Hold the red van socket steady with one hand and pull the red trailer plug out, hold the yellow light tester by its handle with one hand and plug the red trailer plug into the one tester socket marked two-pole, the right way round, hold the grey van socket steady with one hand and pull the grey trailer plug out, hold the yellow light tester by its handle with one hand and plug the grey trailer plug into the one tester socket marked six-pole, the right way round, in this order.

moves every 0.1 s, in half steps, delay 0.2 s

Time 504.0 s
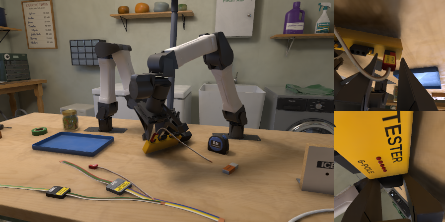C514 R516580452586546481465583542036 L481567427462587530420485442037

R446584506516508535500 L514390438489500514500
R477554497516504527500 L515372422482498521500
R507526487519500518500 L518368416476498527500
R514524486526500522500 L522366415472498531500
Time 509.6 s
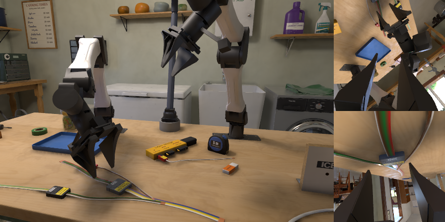C514 R458577381561571465553497585061 L498504389429569488438430464037

R538544487503500500500
R534538488
R524524490
hold
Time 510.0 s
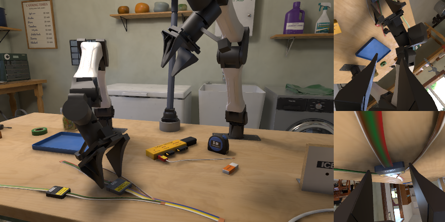C514 R464584380561572466553495584061 L498504389429569488438430464037

hold
R511516486
R508516483494496503500
R508516480
R508518483
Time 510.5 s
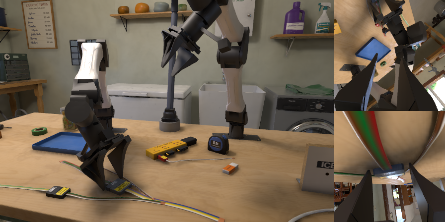C514 R464584380560572466554494584060 L498504389429569488438430464037

hold
hold
R508514489494496503500
R511512489
R511514489493494501500
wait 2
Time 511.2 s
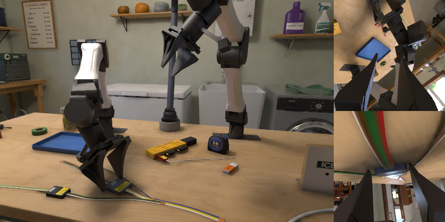C514 R464584379560572466554495584061 L498504389429569488438430464037

R510514490494496503460
R510514490494496503460
R508516489494496503460
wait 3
R508514489494496503460
R506516491496498501490
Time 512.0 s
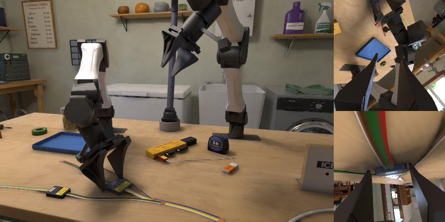C514 R465584379561572466553496585052 L498504389429569488438430464037

R506516491497498503490
R504516493499498501490
hold
hold
